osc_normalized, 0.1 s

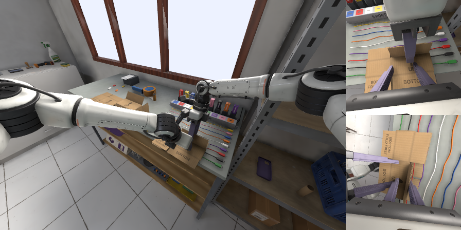R 518 -146 32, -20 18 -96, 73 -63 -27, 32. L 501 -98 25, 38 -32 -87, -65 -76 -1, 70. Base. Head -7 38. Camera 154 -10 479, 78 -9 -61, -12 -99 0

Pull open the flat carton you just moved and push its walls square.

[0.003, -0.004, 0.001, 0.003, 0.012, 0.010, 0.62, 0.000, 0.000, 0.000, 0.000, 0.000, 0.000, -0.09, 0.000, 0.000, 0.000, 0.000, 0.000]
